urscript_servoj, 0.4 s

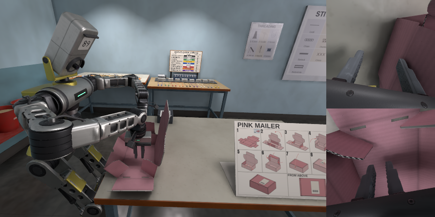R joints 97 45 -104 106 -86 77 -35, 432 -171 73, 0 7 -100, -100 -7 -1, 19. L joints 89 39 -94 110 -88 64 -105, 419 56 82, 5 -36 -93, 10 -92 37, 60. Torso joints 353. Base. Camera 533 -715 541, 0 92 -39, 100 1 4
servoj([1.6943, 0.7930, -1.8095, 1.8511, -1.4948, 1.3451, -0.6024]) # right
rq_move(211) # right
servoj([1.5457, 0.6875, -1.6426, 1.9140, -1.5386, 1.1250, -1.8247]) # left
rq_move(117) # left
set_torso([0.353])
set_base([0.000, 0.000, 0.0000])

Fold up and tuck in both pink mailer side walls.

servoj([1.6915, 0.7914, -1.8092, 1.8471, -1.4952, 1.3427, -0.6055]) # right
servoj([1.6010, 0.5411, -1.7790, 1.9765, -1.8419, 1.2541, -1.5880]) # left
rq_move(171) # left
set_base([0.000, 0.000, 0.0003])
